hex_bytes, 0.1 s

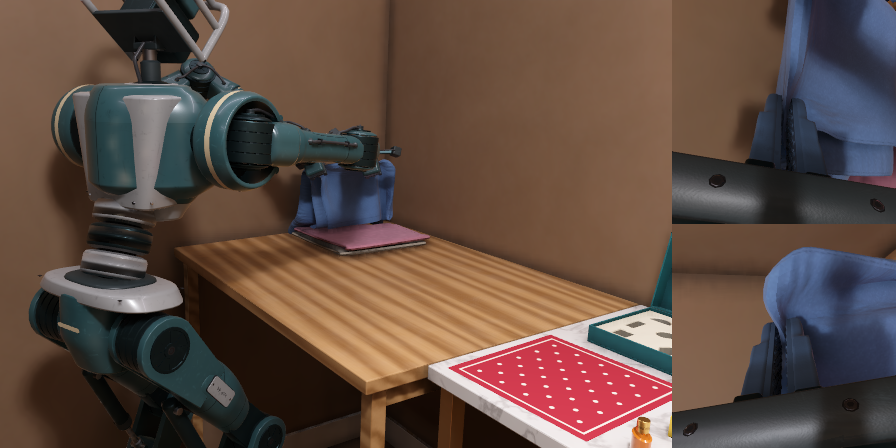R 116 263 1909, 24 33 91, 25 89 -39, 6. L -37 261 1810, 26 41 88, 31 83 -47, 6. Base. Camera 1227, 0 23 97, 100 -2 0

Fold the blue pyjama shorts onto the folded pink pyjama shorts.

80382E7F97F07FA7F0F417FF82F7FF7F48007F8F56800800800
